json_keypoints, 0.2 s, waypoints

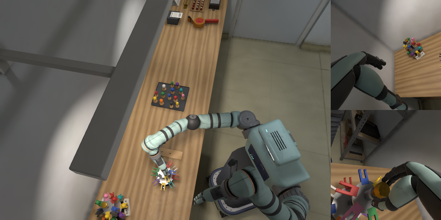R 609 -142 261, 0 0 -100, -19 98 0, 39, tips 12 13 105, 18 65 106, 4 65 105. L 486 112 641, 0 0 -100, -100 0 0, 81, tips 13 10 103, 18 -89 104, 3 -90 105. Base. Camera 626 193 1498, -10 -49 -87, -95 30 -6
{"right": {"points": [608.8, -142.2, 380.9, 614.3, -170.8, 260.8, 603.1, -112.9, 261.0], "thumb": [12.4, 13.5, 104.5], "index": [17.8, 65.2, 105.5], "middle": [3.6, 64.8, 105.0]}, "left": {"points": [486.0, 112.2, 760.9, 435.8, 112.3, 640.9, 536.4, 112.3, 641.0], "thumb": [12.7, 10.3, 103.3], "index": [17.8, -89.0, 104.3], "middle": [3.4, -89.5, 105.2]}, "base": [0.0, 0.0, 0.000]}

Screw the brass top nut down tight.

{"right": {"points": [609.0, -142.3, 380.9, 613.7, -167.8, 260.9, 604.0, -116.9, 260.9], "thumb": [12.5, 18.5, 104.5], "index": [17.8, 61.2, 105.5], "middle": [3.6, 61.3, 105.0]}, "left": {"points": [486.2, 111.8, 760.8, 436.0, 111.7, 640.8, 536.6, 111.7, 640.9]}}
